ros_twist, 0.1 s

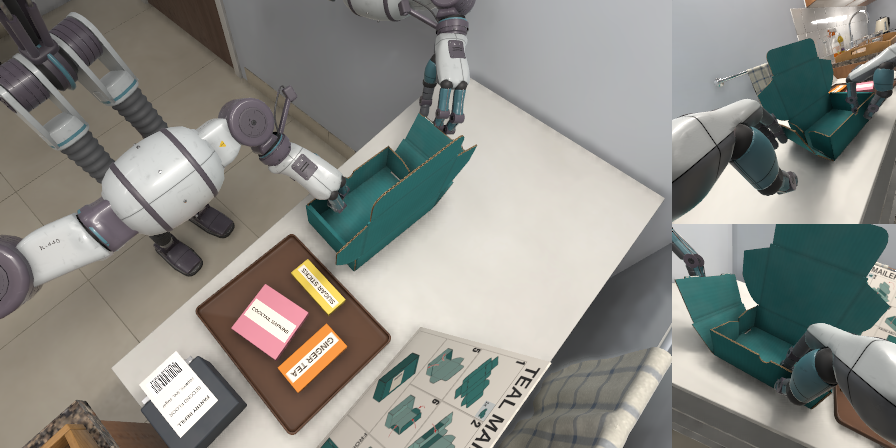R 655 88 44, 12 25 -96, 98 -16 8, 0, tips 24 48 152, 30 66 154, 6 63 154. L 746 338 101, 7 -40 -91, -70 64 -33, 55, tips 21 -20 153, 30 -96 154, 6 -95 155. Base. Camera 914 -289 820, -25 37 -89, 83 55 0

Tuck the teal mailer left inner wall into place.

right_twist: {linear: {x: 0.000, y: 0.000, z: 0.000}, angular: {x: 0.00, y: 0.00, z: 0.00}}
right_gripper: {position: 0.000}
right_thumb: {thumb_x: 0.000, thumb_y: 0.000, thumb_z: 0.000}
right_index: {index_x: 0.000, index_y: 0.000, index_z: 0.000}
right_middle: {middle_x: 0.000, middle_y: 0.000, middle_z: 0.000}
left_twist: {linear: {x: 0.017, y: -0.063, z: 0.027}, angular: {x: 0.10, y: -0.41, z: -0.59}}
left_gripper: {position: 0.055}
left_thumb: {thumb_x: 0.000, thumb_y: 0.000, thumb_z: 0.000}
left_index: {index_x: 0.000, index_y: 0.000, index_z: 0.000}
left_middle: {middle_x: 0.000, middle_y: 0.000, middle_z: 0.000}
cmd_vel: {linear: {x: 0.000, y: 0.000}, angular: {z: 0.00}}
